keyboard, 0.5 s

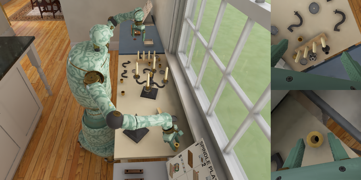R 250 970 557, 40 88 -25, -54 0 -84, 48. L 27 700 1458, 0 100 -1, -74 0 67, 110. Base. Camera 1023, 0 68 74, 100 0 0

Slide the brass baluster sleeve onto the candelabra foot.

R> d2 f5 s1 x40
